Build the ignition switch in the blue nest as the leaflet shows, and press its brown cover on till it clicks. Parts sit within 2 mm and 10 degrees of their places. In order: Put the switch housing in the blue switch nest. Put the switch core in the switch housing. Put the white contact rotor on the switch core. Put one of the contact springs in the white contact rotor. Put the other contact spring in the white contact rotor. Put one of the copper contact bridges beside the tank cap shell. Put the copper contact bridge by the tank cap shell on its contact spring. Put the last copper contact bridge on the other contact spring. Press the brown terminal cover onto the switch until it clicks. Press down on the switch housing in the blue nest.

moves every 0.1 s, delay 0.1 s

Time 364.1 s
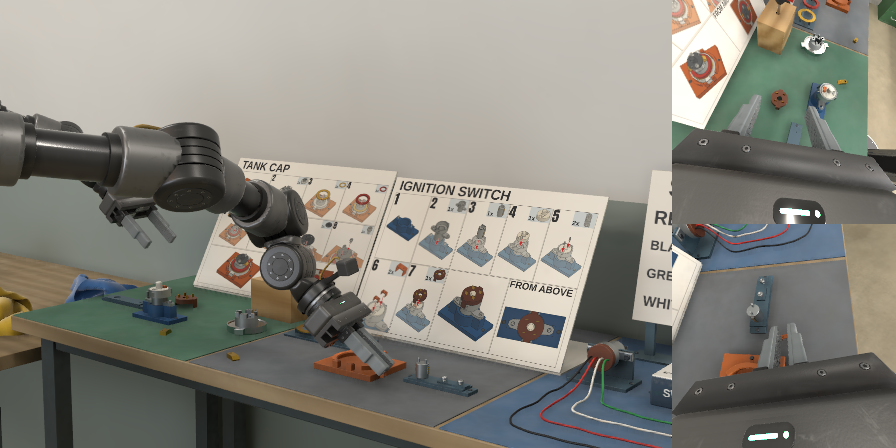C509 R521617627568564465455500411011e450541606 L417595761565564459447500416062e318525754

R469479529500488500500
R461482536500485500500e500477503
R459484539500484500500e497477510
R458486539500485500500e491476517
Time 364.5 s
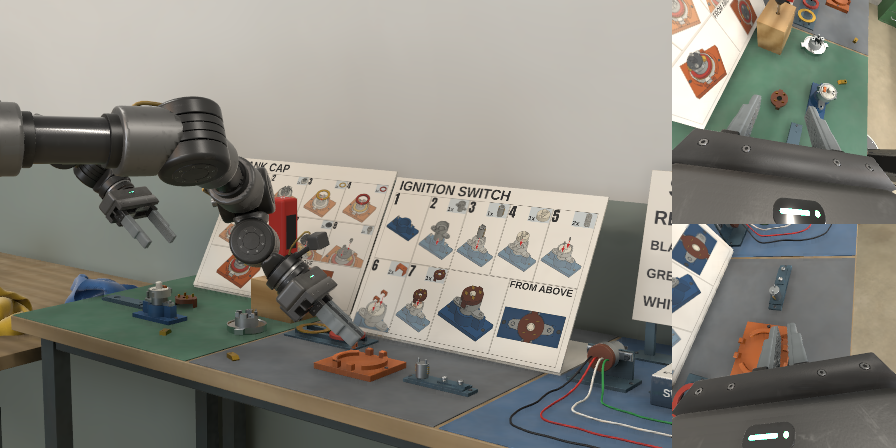C509 R509609638573564477470500404011e452532605 L417595761565564459447500416062e318525754

R458487539500485500500e488476521
R457488538500485500500e486477523
R457489539500485500500e483478525
R457491539500484500500e481479526
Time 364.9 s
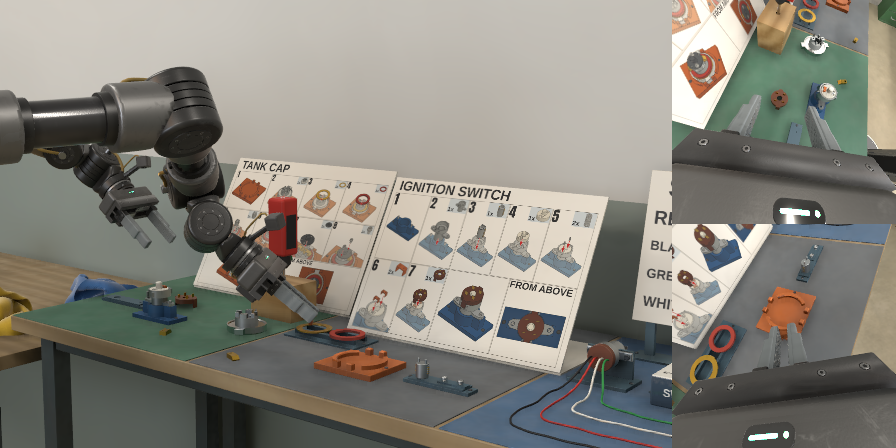C509 R492604654577564493491500400011e448522612 L417595761565564459447500415062e318525754

R457492539499484501500e481483524
R456493539499483501500e483489521
R456494540500484500500e483491519
R455495540500484500500
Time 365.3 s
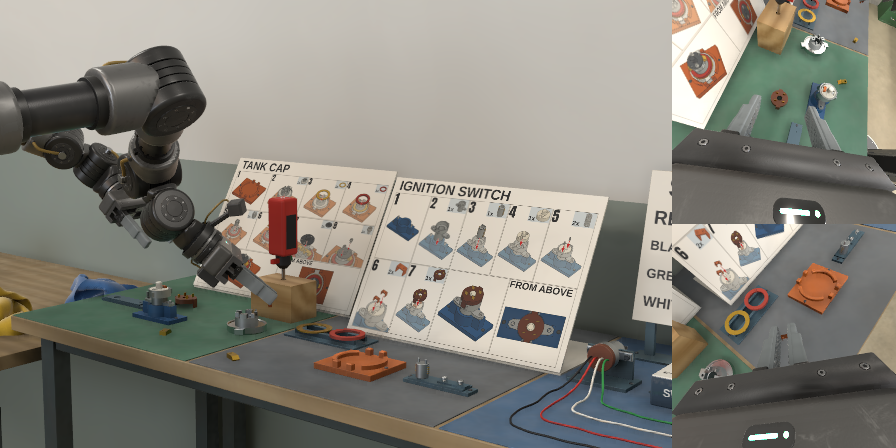C509 R475601669576564510513500401011e441515622 L417595761565564459447500416062e318525754

R456495540500485500500
R456497539500485500500
R455499540501485500500
R455500539500485500500
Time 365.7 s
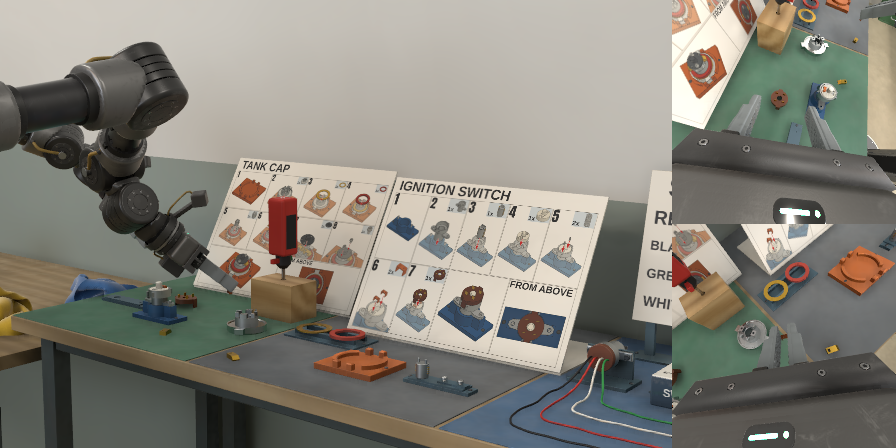C509 R460599683573564524531500405011e433514630 L417595761565564459447500416062e318525754

R454501540500485500500e477500520
R454502539500484500500e481503516
R454502539501483500500e484505513
R455503538500483500500e487508510
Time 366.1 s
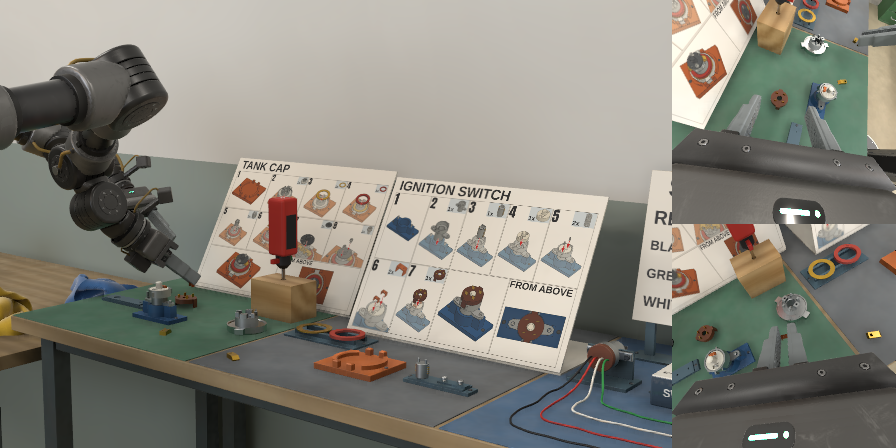C509 R439600701565564540553499415011e424515638 L417595761565564459447500415062e318525754

R455504538500483500500e488514511
R457504537500484501500e490514509
R461504533501486501500e492514506
R471503524501489500500e495513505
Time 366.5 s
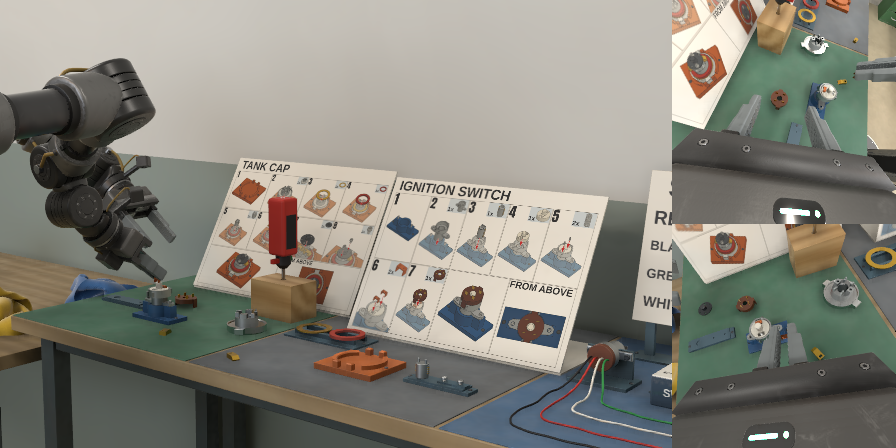C509 R424601714556564552568499427011e419519643 L417595761565564459447500415062e318525754

R483502513501493500500e499509503
R494501505e502505499
R499500501e502502499
hold
